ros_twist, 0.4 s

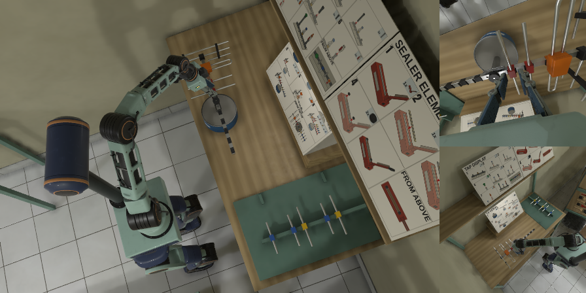R 423 440 199, 33 -1 -94, 4 100 0, 31. Base. Camera 370 -372 1782, 0 33 -94, 94 -32 -11

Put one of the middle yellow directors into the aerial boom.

twist: {linear: {x: -0.015, y: -0.028, z: 0.054}, angular: {x: 0.00, y: 0.00, z: 0.00}}
gripper: {position: 0.031}
cmd_vel: {linear: {x: 0.000, y: 0.000}, angular: {z: 0.000}}
